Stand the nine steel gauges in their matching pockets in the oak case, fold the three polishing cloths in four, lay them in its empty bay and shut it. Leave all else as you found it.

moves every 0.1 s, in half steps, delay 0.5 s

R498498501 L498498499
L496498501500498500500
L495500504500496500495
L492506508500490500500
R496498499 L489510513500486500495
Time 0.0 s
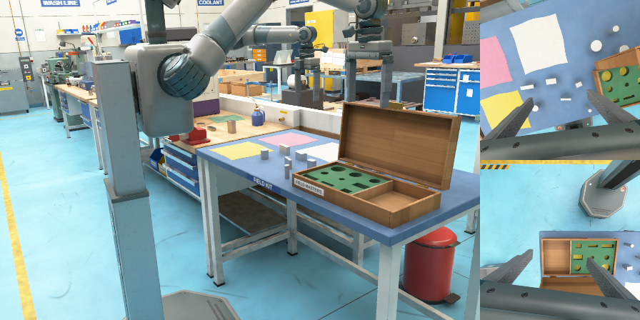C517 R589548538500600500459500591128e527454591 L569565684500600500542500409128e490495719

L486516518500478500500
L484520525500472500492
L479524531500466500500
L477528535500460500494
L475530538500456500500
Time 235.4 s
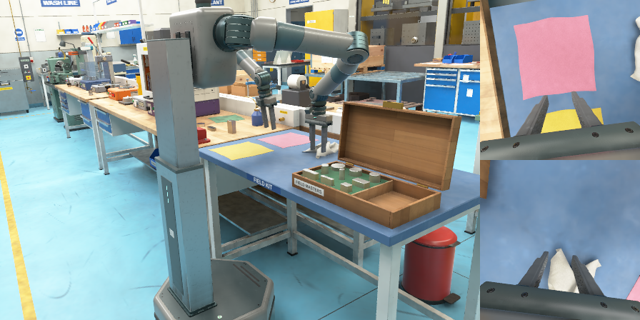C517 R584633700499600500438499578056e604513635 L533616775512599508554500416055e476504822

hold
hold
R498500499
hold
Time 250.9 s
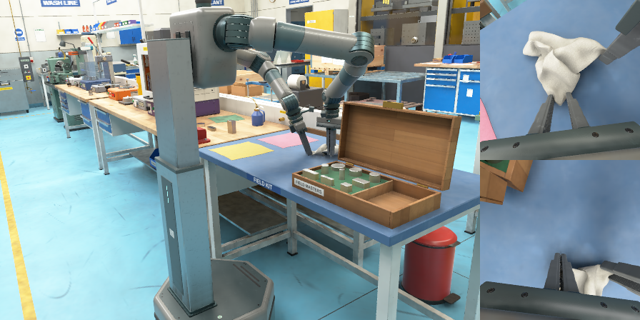C517 R597631688500600500427500569003e605512621 L576637715534594502507500400030e521528778

hold
L498502501
hold
L498500501
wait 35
L498502501499500498490
hold
L496500501
hold
hold
hold
L498502501
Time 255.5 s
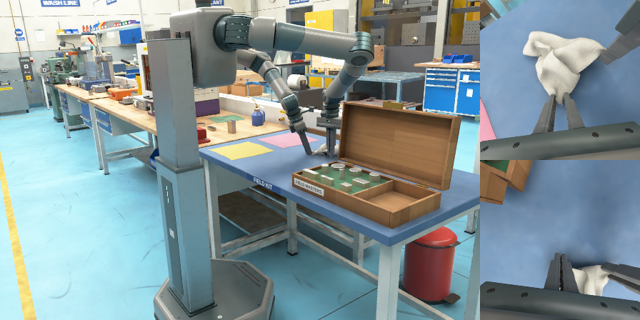C517 R597631688500600500427500569003e605512621 L576637715534594502507500400020e521528778

hold
L498500501
hold
hold
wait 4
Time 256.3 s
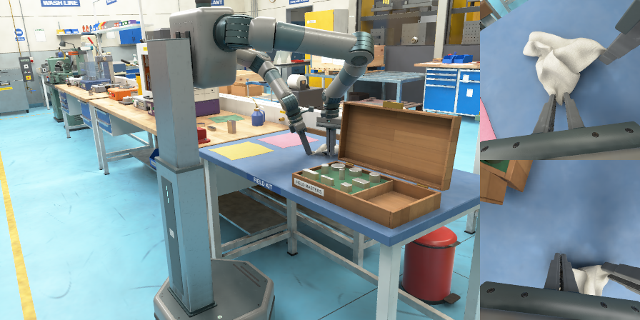C517 R597631688500600500427500569003e605512621 L576637715534594502507500400020e521528778

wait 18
L498502501
hold
L496500501
hold
hold
hold
L498502501
L498500501
hold
hold
hold
hold
hold
hold
hold
hold
hold
L498500501500500500490
hold
L498500499500500500497
hold
L498500499500500500495
hold
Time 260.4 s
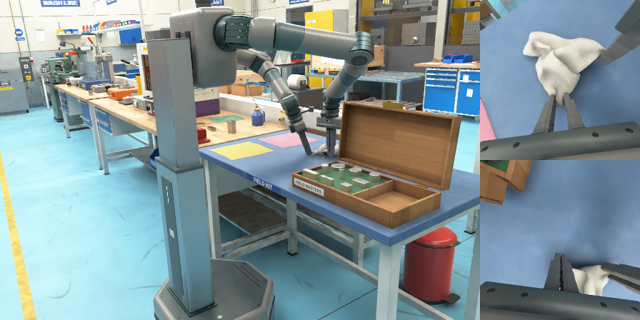C517 R597631688500600500427500569003e605512621 L576637715534594502507500400020e521528778

hold
hold
hold
hold
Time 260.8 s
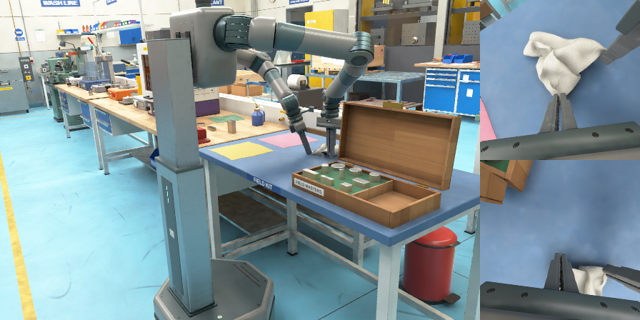C517 R597631688500600500427500569003e605512621 L577637715534594502507500400003e521528778

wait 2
R496494501500498500500 L494496502
R496488501 L492492502
R496480501500496500500 L491482505499500502500
R494472500500496500500 L488472509499500504500
R492462500500494500500 L485460512500500506500
R490454501500492500500 L481452515500500508500
R490446501500490500500 L478444517499500511500
R488438503500488500500 L476436519499500513500
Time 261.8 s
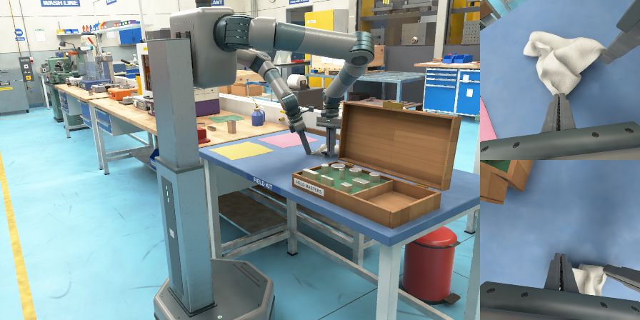C517 R597629688500600500426500568003e605511620 L576635716534594502507500400003e521527778

R488434503500488500500 L475432521499500513500
R486432502500488500500e505454495 L473428522499502513500
R486432502500488500500 L473428522499502513500
R485432500498488501500 L472428520499502513500
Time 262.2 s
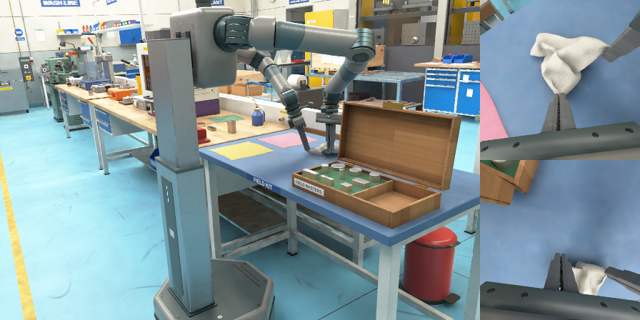C517 R596623688500600500424500564003e605507619 L573628718530596502507500400003e521521781

R484432500498488501500 L473428516499504511500
R484430500500488500500 L475426515499504511500
R483432498500486500500 L475426513501506510500
R481432499500486500500 L477426513501506510500
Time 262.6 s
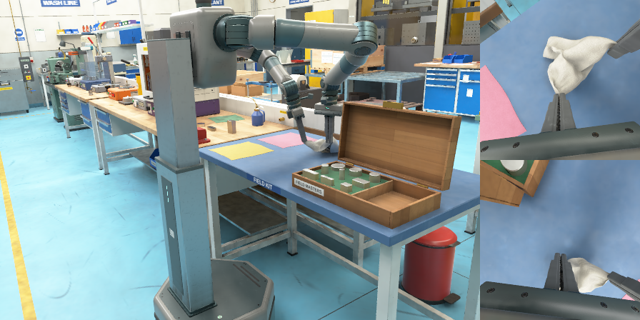C517 R594614688500600501420500560003e606501617 L570619721524597502507500400003e520512786

R481432497498486501500 L476424511501508510500
R481432497498486501500 L476424511501508510500
R481432497500486500500e498458492 L476426511501510510500
R481432497500486500500e498456492 L476426511500510508500e487442514
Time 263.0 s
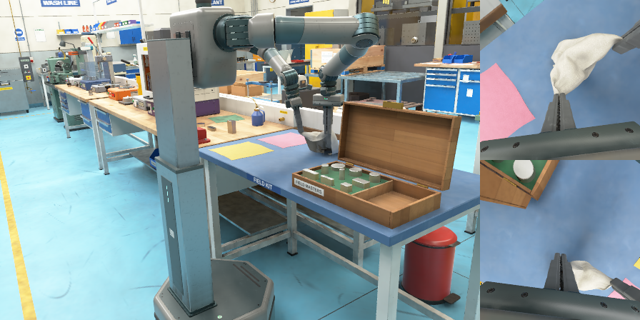C517 R592603688500600500416500555003e606494615 L567608723518598501505500400003e519502790

R481432497500486500500 L476426511500510508500e489438511
R481432497500488500500 L476424511500508508500e488440509
R481432497500488500500 L476424511501508510500
R481434497500488500500 L476426511501508510500
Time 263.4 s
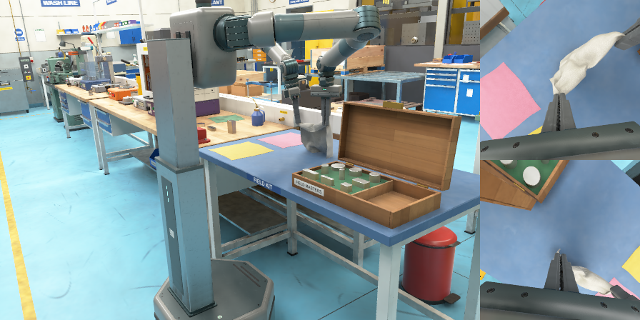C517 R590593688500600500412500548003e606488613 L564597725513599500500500400003e518493792

R481432497498486501500 L478424510501510510500
R482432497498486501500 L478426510500510508500
R482436497498486501500 L478430510500508508500
R482442497500488500500 L478436510500508508500
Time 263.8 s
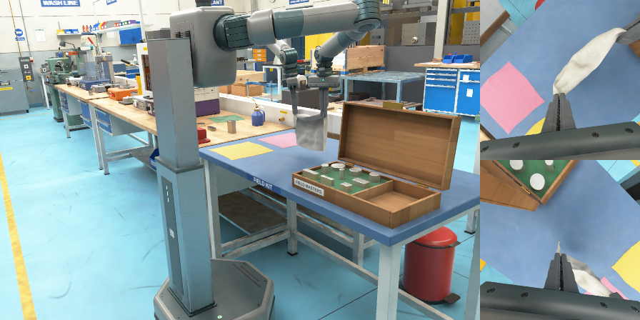C517 R587582687500600500409500541003e606481612 L560584727508600500495500400003e516483794

R484452496500490500500 L481446507
R487460497500492500500 L485454506500506506500
R489470499 L488466503
R492478500500496500500 L491474505
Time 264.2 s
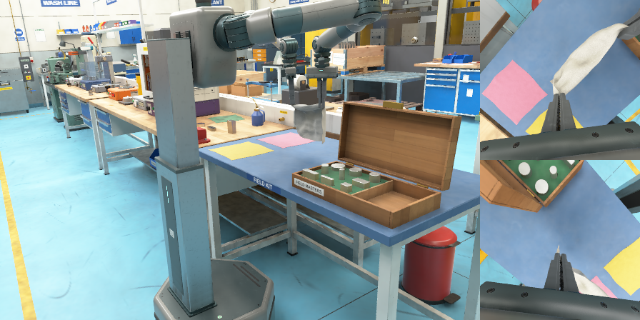C517 R585573687500600500406500535003e605476610 L558574728504600500491500400003e513476796

hold
hold
hold
R498496499
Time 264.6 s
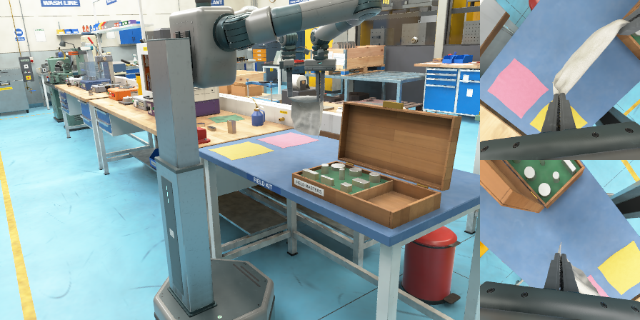C517 R583566686500600500405500531003e604472608 L555566729501600500487500401003e511471797

hold
hold
hold
R496498501
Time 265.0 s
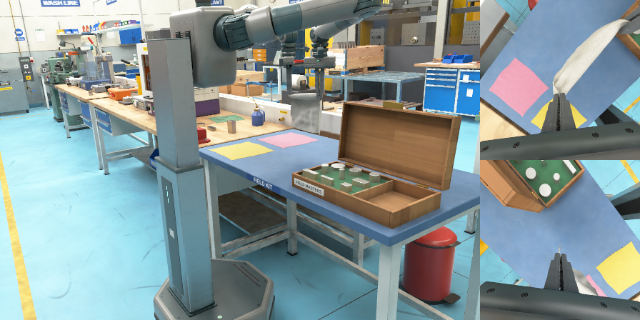C517 R583565686500600500405500530003e604471608 L555565729500600500487500401003e511470797

hold
hold
hold
hold
